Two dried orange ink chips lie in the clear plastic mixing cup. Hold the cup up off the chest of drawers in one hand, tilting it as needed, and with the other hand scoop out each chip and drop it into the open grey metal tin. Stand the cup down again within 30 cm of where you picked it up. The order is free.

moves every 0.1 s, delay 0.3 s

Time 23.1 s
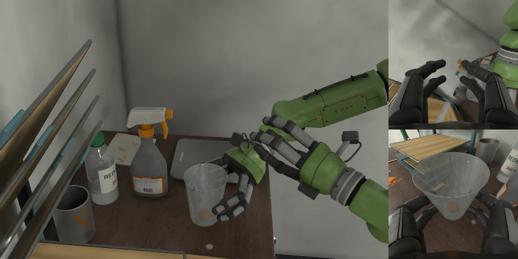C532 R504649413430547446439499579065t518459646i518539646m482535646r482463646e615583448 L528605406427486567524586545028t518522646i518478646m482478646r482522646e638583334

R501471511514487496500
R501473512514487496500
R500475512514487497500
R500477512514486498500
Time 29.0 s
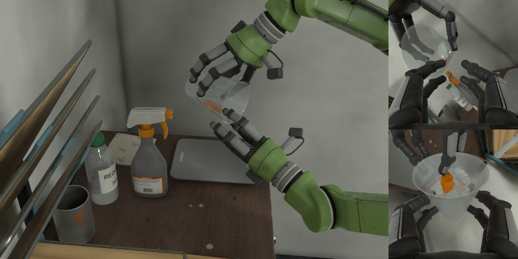C532 R504597439435576503441452435065t518459646i518539646m482535646r482463646e618574448 L512614431430468564521576562029t518522646i518478647m482478646r482522646e606594349

R500502501 L502499499
R500500500498500499500
hold
hold
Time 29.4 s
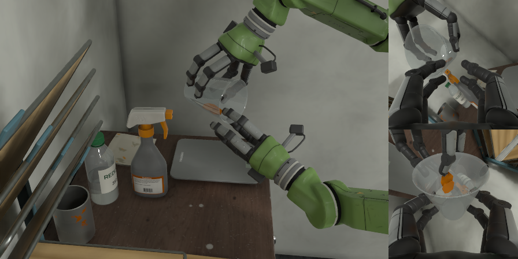C532 R503599440443582496435452440065t518459646i518539646m482535646r482463646e612572448 L512614431428473565525577559029t518522646i518478647m482478646r482522646e608593347

L499497498497500503500
L497494495494500505500
L496493493492500506500
L496493492491499507500
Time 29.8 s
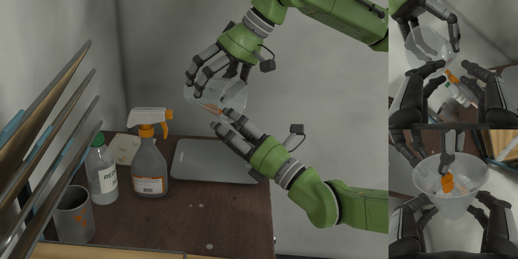C532 R503599440443582495435452441065t518459646i518539646m482535646r482463646e612572448 L512614430429473565525577559029t518522646i518478647m482478646r482522646e608593346

L494493495492499506500
L493494499494500505500
L492496504
L493498507
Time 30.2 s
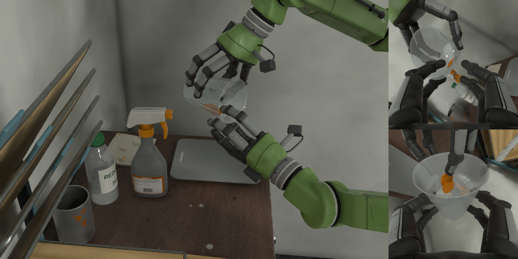C532 R503599440443582495435452441065t518459646i518539646m482535646r482463646e612572448 L510612428430475567517586549029t518522646i518478647m482478646r482522646e610593346

L496499505
hold
hold
hold
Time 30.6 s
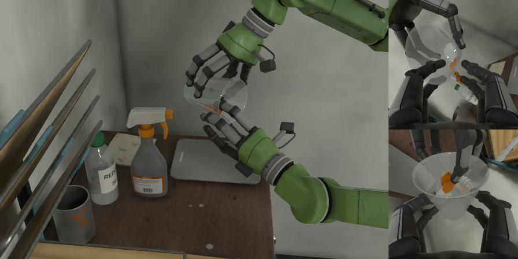C532 R503599440443582495435452441065t518459646i518539646m482535646r482463646e612572448 L506610429431476568514588545029t518522646i518478647m482478646r482522646e608593348

hold
R501499500 L500500501t500498500i500503500m500502500r500498500
L500500502500499500500t500495500i500505500m500505500r500495500
hold
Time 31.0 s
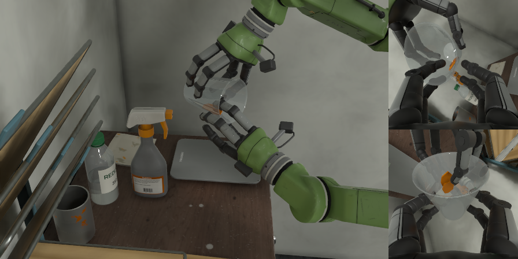C532 R503599440443582495435452441065t518459646i518539646m482535646r482463646e612572448 L506610429431476568514588545029t518522646i518478647m482478646r482522646e607593348

L501500500t500495500i500505500m500505500r500495500
Lt500495500i500505500m500505500r500495500
Lt500495500i500505500m500505500r500495500
Lt500501500i500505500m500505500r500495500
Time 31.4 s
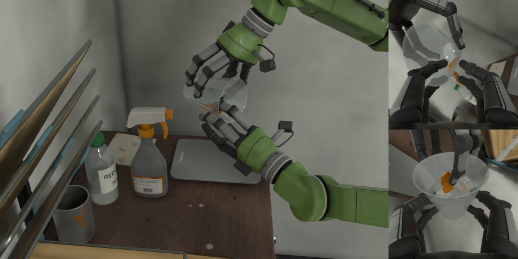C532 R503599440443582495435452441065t518459646i518539646m482535646r482463646e612572448 L506610430431476568514588546020t518518646i518482647m482482646r482518646e607593348

Lt500501500i500505500m500505500r500495500
Li500505500m500505500r500495500
Li500505500m500505500r500495500
Li500501500m500505500r500495500
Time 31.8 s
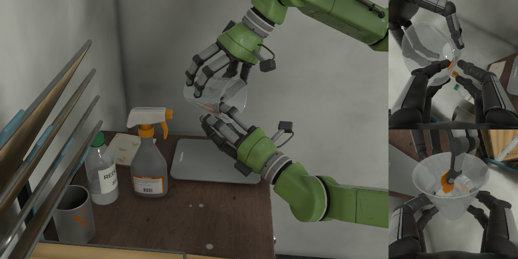C532 R503599440443582495435452441064t518459646i518539646m482535646r482463646e612572448 L506610430431476568514588546012t518515647i518488647m482488647r482512647e607593348

Lt500498499i500503498m500501499r500499499
Lt500496498i500506497m500503498r500497498
Lt500496499
Lm500503499r500497499
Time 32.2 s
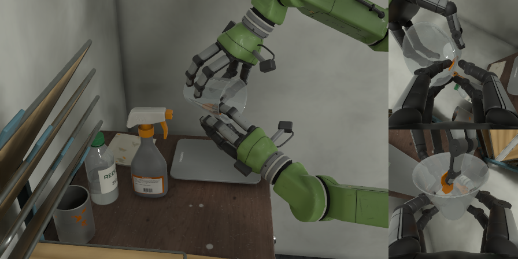C532 R503599440443582495435452441064t518459646i518539646m482535646r482463646e612572448 L506610430431476568514588546010t518516647i518490647m482493647r482507647e607593348

hold
hold
L503499497
L506499494
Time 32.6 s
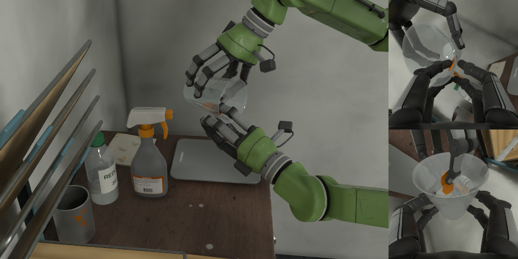C532 R503599440443582495435452441064t518459646i518539646m482535646r482463646e612572448 L506610430431476568514588546008t518515647i518491647m482493646r482507646e607593348

L508499492
L510500491
Ri500490499m500497499r500502501 L509500491
Rt500510499i500487498m500494499r500507499 L507499493501501501500
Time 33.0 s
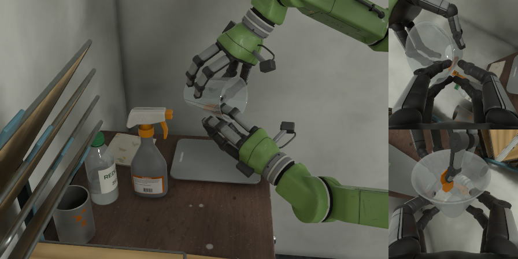C532 R503599440443582495435452441064t519459646i518539646m482532646r482466646e612572448 L507610429431476568514588545009t518515647i518490647m482493646r482507646e608593347

L504500496
hold
hold
hold
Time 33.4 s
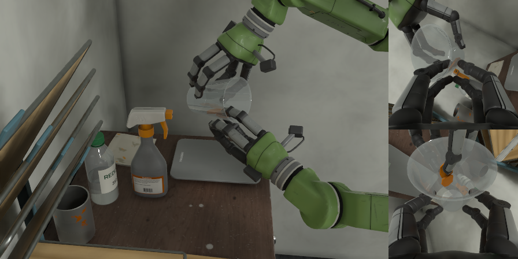C532 R503599440443582495435452441062t519460646i518538646m482525645r482471646e612572448 L510610426431475568514588546008t518515647i518491647m482493646r482507646e612592345

hold
hold
hold
hold
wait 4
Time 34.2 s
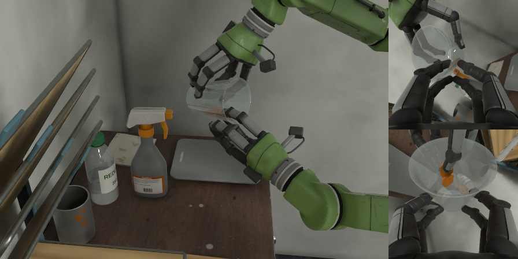C532 R503599440443582495435452441061t519461646i518538646m482525645r482472645e612572448 L510610426431475568514588546008t518515647i518491647m482493646r482507646e612593345

Li500505499
hold
Li500505498
hold
hold
Lt500497499
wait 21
Ri501487498m500497499r500503500
hold
hold
hold
hold
hold
hold
Lt500498499i500503499m500502499r500498499
Lt500499500i500501500m500501500r500499500
Lt500501500i500499500m500499500r500501500
Lt500502500i500499500m500498500r500502500
Lt500503500i500498500m500498500r500502500
Lt500503500i500498500m500497500r500503500
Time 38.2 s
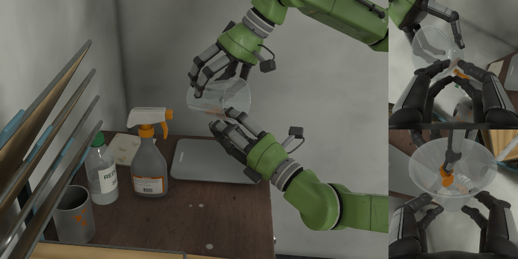C532 R503599440443582495435452441061t519461646i518538646m482524645r482472646e612572448 L510610426431475568514588546009t518515647i518490648m482493646r482507646e612593345

Lt500506500i500490499m500490500r500510500
Lt500507500i500489499m500487500r500513500
Lt500504499
Lt500501500i500496500
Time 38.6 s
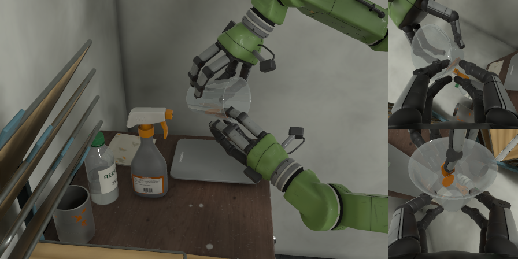C532 R503599440443582495435452441061t519461646i518538646m482524645r482472646e612572448 L510610425431475568514588546015t518518647i518487648m482490646r482510646e612593345

Lt500499500
hold
hold
L507499494
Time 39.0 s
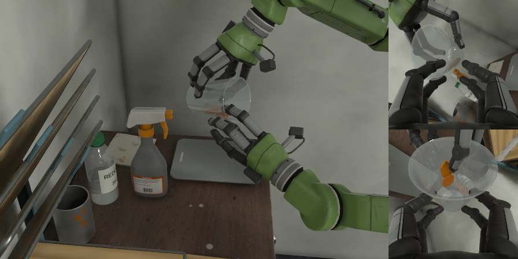C532 R503599440443582495435452441061t519461646i518538646m482524645r482472646e612572448 L510610425431475568514588546030t518523647i518478647m482478646r482522646e612593345

L513498487
L516498484
L518497482
L519496481500499499500
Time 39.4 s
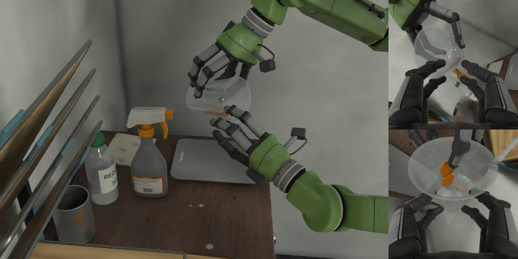C532 R503599440443582495435452441061t519461646i518538646m482524645r482472646e612572448 L512610424431475568514588546029t518523647i518478647m482478646r482522646e613592344

R502500500500501499500 L519495481500499497500
R502501499498504497500 L519493480499499495500
R503501498495507495500 L519491479499499493500
R504503497492510493500 L517490480499499493500
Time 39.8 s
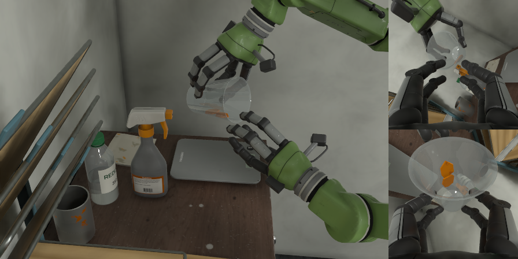C532 R503599440443582495435452441061t519461646i518538646m482524645r482472646e612572448 L520609416430477568515588546029t518523647i518478647m482478646r482522646e622590340

R505504497491512492500 L514491482499499495500
R504506496490512492500 L508495489500499497500
R503507494490512492500
R503509493489513493500 L500499500
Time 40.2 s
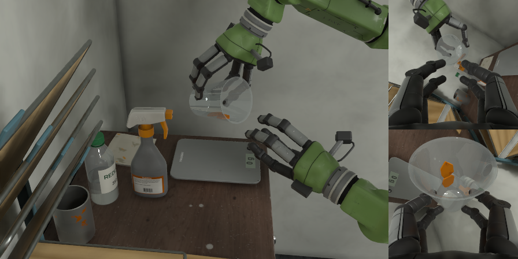C532 R505601439450587495424454454061t519461646i518538646m482524645r482472646e609570448 L527606407428485567523587544029t518523647i518478647m482478646r482522646e634584335

R503510493489513493500e495500500
R503511493489512494500e495505500
R503511492488512495500e497504500
R503512491488513495500e500502500
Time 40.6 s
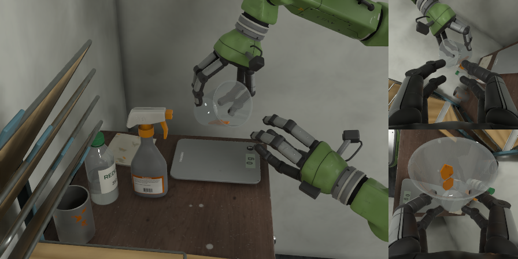C532 R506604436459591490412458476061t519461646i518538646m482524645r482472646e606568447 L528605406427486567525586544029t518523647i518478647m482478646r482522646e638582334

R503513491488513495500
R503515490487513496500
R502515491487512497500
R502516490487512498500
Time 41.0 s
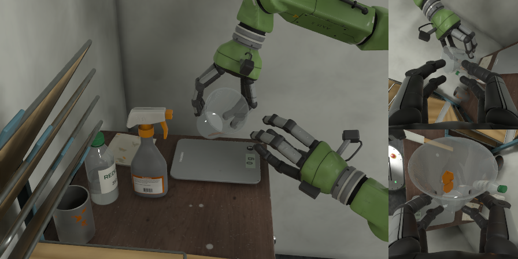C532 R507610432464591481407464501061t519461646i518538646m482524645r482472646e605569448 L528605406427486567525586545029t518523647i518478647m482478646r482522646e638582334

R502517490487513499500
R502518490487513499500
R502518490487512500500
R501519490487512500500
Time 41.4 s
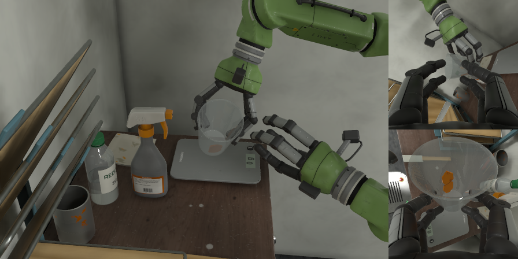C532 R508617428464588470408471525061t519461646i518538646m482524645r482472646e607570448 L528605406427486567525586545029t518523647i518478647m482478646r482522646e638582334

R501520489487513501500
R501522489487513502500i501487498m501497499r501504499
R501523489487513502500
R500525490488513503500i501487498m501497499r501504499
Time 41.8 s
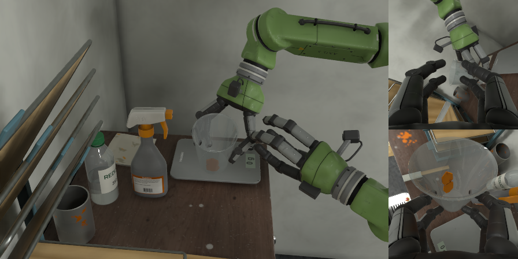C532 R508625423459582461414479547061t519461646i518538646m482524645r482472646e611573448 L528605406427486567525586545029t518523647i518478647m482478646r482522646e638582334

R499528490488512504500i501487498m501497499r501504499
R498532489488512505500i501487498m501497499r501504499
R496536490488512505500i501487498m501497499r501504499
R495539493491509504500i501487499m501497500r501503500
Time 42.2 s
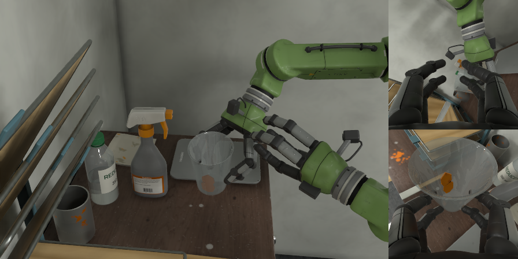C532 R508636418448573455426488566061t519461646i518538646m482524645r482472646e616577448 L528605406427486567525586545029t518523647i518478647m482478646r482522646e638582334

R495536496495505502500i501487499m501497500r501503500
R497526498i501487498m501497499r501504499
R500514500500501501500i501487498m501497499r501504499
R501508500i501487498m501497499r501504499
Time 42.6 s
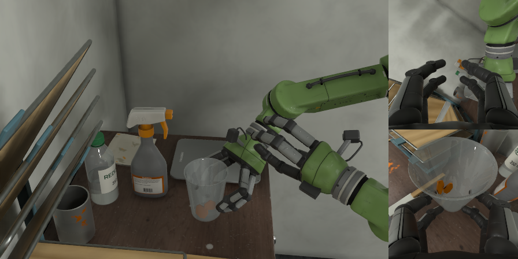C532 R506651414438563453437496578061t519461646i518538647m482524645r482472646e617583448 L529605406427486567525586545029t518523647i518478647m482478646r482522646e638582334

R501505500i501487498m501497499r501503499
Ri501487498m501497499r501503499
R501501500i501487498m501497499r501503499
Ri501487498m501498499r501504499
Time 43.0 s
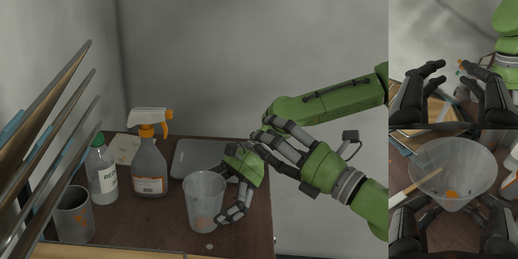C532 R505658414437562454439496579061t519461646i518538647m482524645r482472646e614586448 L528605406427486567525586545029t518523647i518478647m482478646r482522646e638582334

Ri501487498m501498499r501504499
Rt500506500i501490499m501498500r501503500
Rt500502500i500497500m500499500r500501500
Rt500499500i500501500m500501500r500499500
Rt500499500i500501500r500499500
R500500500t500498500i500501500m500502500r500498500
Rt500498500i500502500m500503500r500497500
Rt500495500i500505500m500508501r500492500
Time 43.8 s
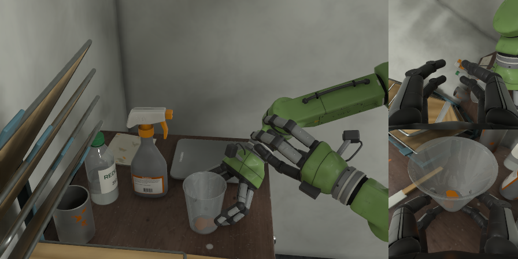C532 R505658414437562454438496579065t519459647i518540647m482525645r482471646e614586448 L528605406427486567524586545029t518523647i518478647m482478646r482522646e638582334

Rt500490500i500510500m500520502r500483501
Rt500488500i500512500m500523502r500480501
Rt500493500i500508500
Rt500499500i500503500m500509500
hold
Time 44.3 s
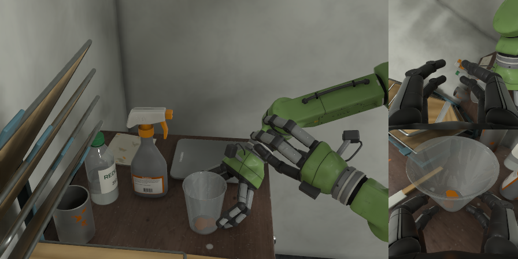C532 R505658414437562454438496579081t519451647i518547647m482539646r482459647e614586448 L528605406427486567525586545029t518523647i518478647m482478646r482522646e638582334

hold
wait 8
R500498499498500502500
R499497499496500504500
R498496499494501506500
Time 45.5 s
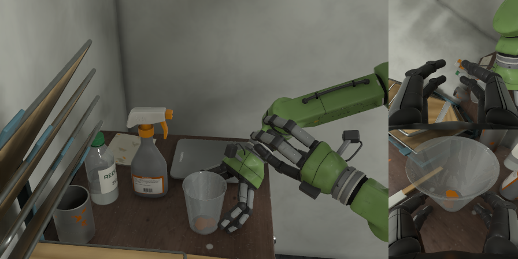C532 R505658414437562454438496579089t519447647i518553647m482552647r482448647e614586448 L528605406427486567524586545029t518523647i518478647m482478646r482522646e638582334

R497495498493501507500
R497496497494501506500
R497497497494501506500
R497498497494501506500
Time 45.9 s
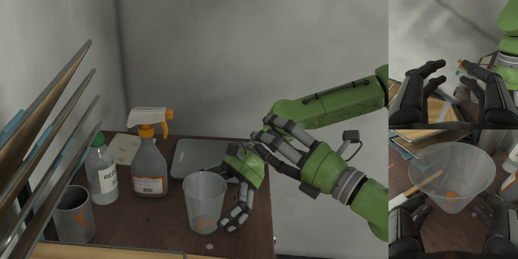C532 R504657414434557451439497579089t519447647i518553647m482552647r482448647e615588448 L528605406427486567525586545029t518523647i518478647m482478646r482522646e638582334

R497498498495501505500
R498498499497500503500
hold
hold
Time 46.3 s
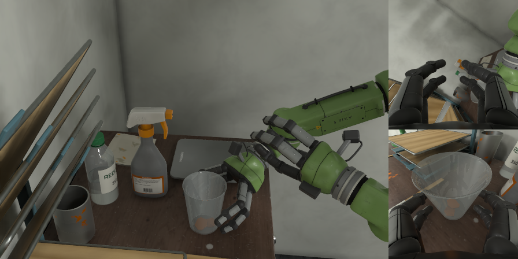C532 R503655412428546447440500580089t519447647i518553647m482552647r482448647e616590448 L528605406427486567525586545029t518523647i518478647m482478646r482522646e638582334

Rt500504500i500498500m500498500r500502500
Rt500506500i500496500m500496500r500504500
Rm500496500
Ri500496500m500496500r500504500
Ri500496500m500495500r500504500
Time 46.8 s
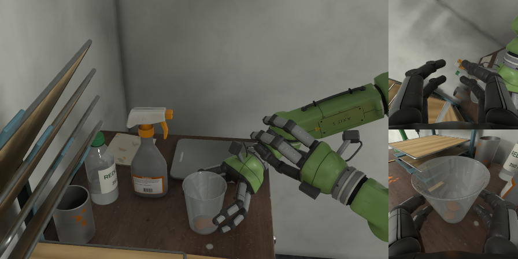C532 R502655412427542446441500580088t519448647i518552647m482551647r482448647e615591448 L528605406427486567525586545029t518523647i518478647m482478646r482522646e638582334

Rt500501500i500496500r500504500
Rt500502500i500496500m500495500r500505500
Rt500503500i500496500m500495500r500504500
Rt500503500i500495500m500495500r500505500
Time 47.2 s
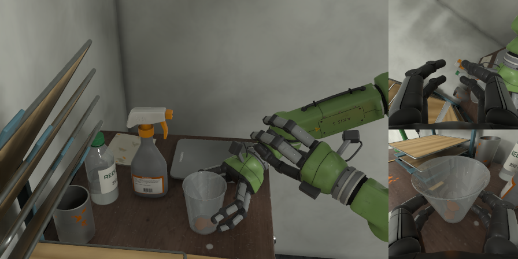C532 R502655412427542446440500580077t519453647i518547647m482545647r482454647e615591448 L528605406427486567524586545029t518523647i518478647m482478646r482522646e638582334

Rt500504500i500495500m500495500r500505500
Rt499500500i500500499m500495500r500505500
Rt500499500i500501500m500495500r500505500
Rt500502500i500497500m500497500r500503500
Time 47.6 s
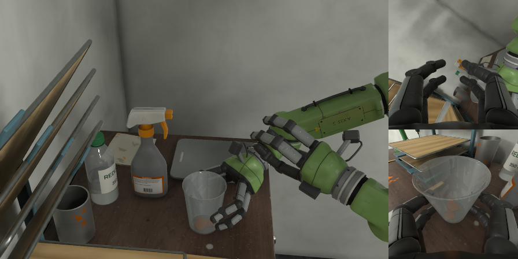C532 R502655412427542446440500580071t519456647i518543647m482540647r482459647e615591448 L528605406427486567524586545029t518523647i518478647m482478646r482522646e638582334

Rt500507500i500491500m500492499r500508499
Rt500509499i500488499m500489498r500511498
hold
hold
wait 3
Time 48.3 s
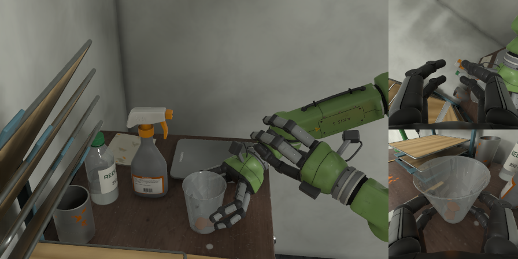C532 R502655412427542446440500580065t518459646i518540647m482536646r482463646e615591448 L528605406427486567525586545029t518523647i518478647m482478646r482522646e638582334

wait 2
R500499501
hold
R500500500
hold
R502493500e502493500 Le498496501
R504480501501500500500
R505469503504496499500
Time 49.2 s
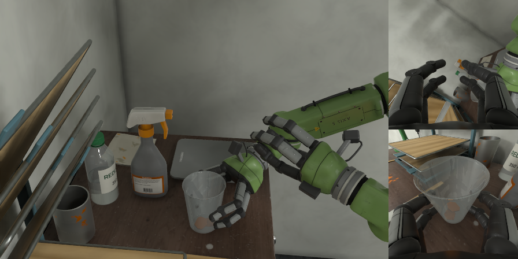C532 R502655412427542446440500580065t518459646i518540647m482536646r482463646e615591448 L528605406427486567524586545029t518523647i518478647m482478646r482522646e638582334

R506462505508491497500
R504460508511489496500
R503465510513488495500
R502470511514487496500
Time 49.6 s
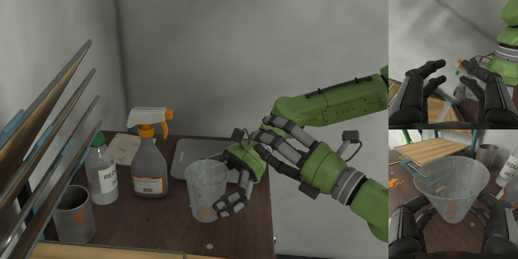C532 R504643413432547444435496576065t518459646i518540647m482536646r482463646e619586448 L528605406427486567524586545029t518523647i518478647m482478646r482522646e638581334

R501473511514487496500
R501475511513487497500
R501477512514487497500
R501478511514487498500
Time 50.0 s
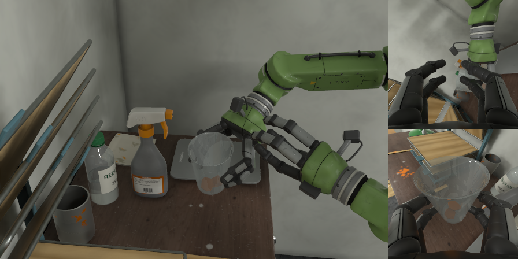C532 R506631417443560444424487564065t518459646i518540647m482536646r482463646e618581448 L529605406427486567524586545029t518523647i518478647m482478646r482522646e638581334

R501479511514487499500
R500481511514486500500
R500482511514486500500
R500483511514487501500
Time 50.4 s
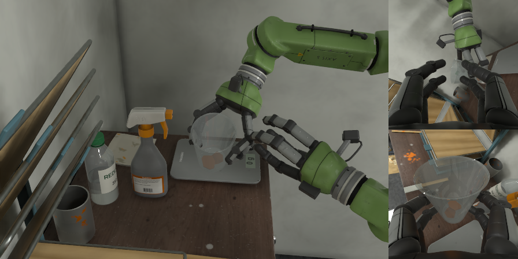C532 R506622422455573448413478545065t518459646i518540647m482536646r482463646e612578448 L528605406427486567524586545029t518523647i518478647m482478646r482522646e638581334

R499483511514487502500
R499484511514487502500
R500486510514487503500
R500486510513487504500
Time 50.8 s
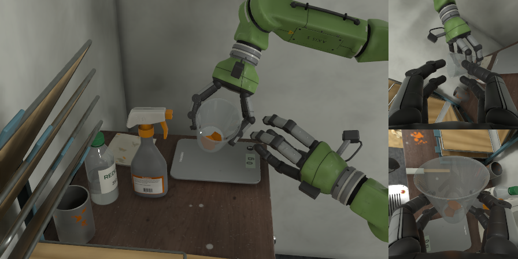C532 R506615427463582456407469521065t518459646i518540647m482536646r482463646e606574449 L528605406427486567525586545029t518523647i518478647m482478646r482522646e638581334

R500487510513488504500
R499488510513488505500
R499489509512487506500
R499491509512487506500
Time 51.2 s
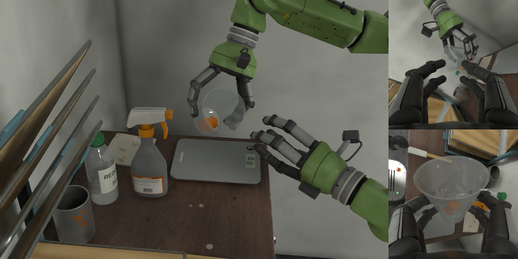C532 R506608433466588468408462493065t518459646i518540647m482536646r482463646e602572449 L528605406427486567525586545029t518523647i518478647m482478646r482522646e638581334

R499492508512488506500
R498493507512488507500
R498494506511488508500
R498496505510488508500
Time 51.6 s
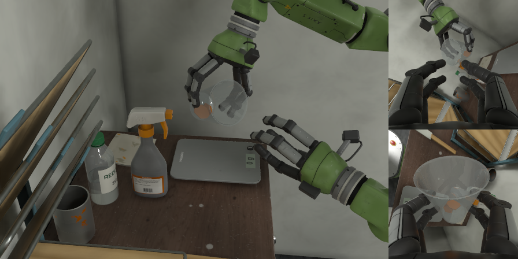C532 R505605437463590476414457472065t518459646i518540647m482536646r482463646e601572448 L528605406427486567525586545029t518523647i518478647m482478646r482522646e638581334

R498498503508490507500
R499498502506494505500
hold
hold
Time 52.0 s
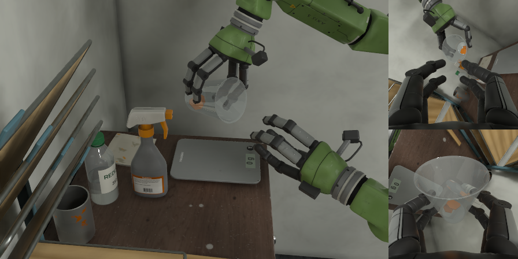C532 R503602439456588483427454450065t518459646i518540647m482536646r482463646e603573448 L528605406427486567525586545029t518523647i518478647m482478646r482522646e638581334

hold
R501498500501499501500 L494503510
R501497500501498502500 L486507521
L481510528
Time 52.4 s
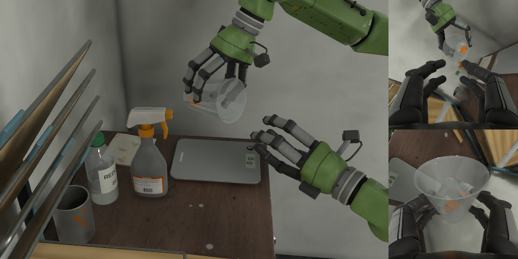C532 R503602440454587485430454446065t518459646i518540647m482536646r482463646e604574448 L528605406427486567525586545029t518523647i518478647m482478646r482522646e638581334

L479510530
L480509527
L483508522
L488508520503501498500
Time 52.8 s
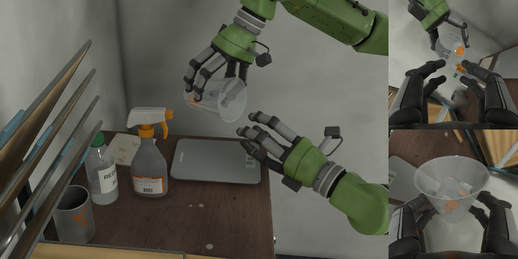C532 R503602439453587485432453444065t518459646i518540647m482536646r482463646e605574448 L522608415427486567524586545029t518523647i518478647m482478646r482522646e629586335

L492508519506501496500
L495507518507501495500
L496507516507501496500
R502497499503499503500 L497504510507501500500
